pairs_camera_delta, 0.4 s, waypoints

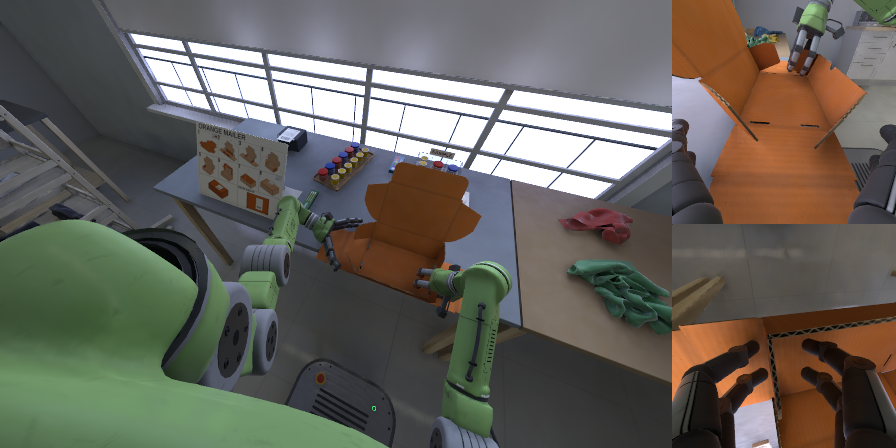R 294 193 710, -8 28 96, -90 -42 5, 46, tips 18 -35 146, 18 28 147, -18 28 146, -18 -27 146. L 56 76 795, 86 51 3, -41 72 -57, 126, tips 18 101 127, 18 -101 129, -18 -102 129, -18 102 129. Base. Camera 1487, 0 -62 -79

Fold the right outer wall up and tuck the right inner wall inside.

R: position x=-11 y=-36 z=-50 rotation rx=+0.1 ry=-1.0 rz=+0.0 grip=+52 thumb thumb_x=+0 thumb_y=-28 thumb_z=+0 index index_x=+0 index_y=+25 index_z=+0 middle middle_x=+0 middle_y=+26 middle_z=+0 ring ring_x=+0 ring_y=-26 ring_z=+0 | L: position x=+0 y=+0 z=+0 rotation rx=+0.0 ry=-0.5 rz=-0.5 thumb thumb_x=+0 thumb_y=+1 thumb_z=+0 index index_x=+0 index_y=-1 index_z=+0 middle middle_x=+0 middle_y=+0 middle_z=+1 ring ring_x=+0 ring_y=+0 ring_z=+0 | base forward=+0 left=-1 turn_left=+0.0
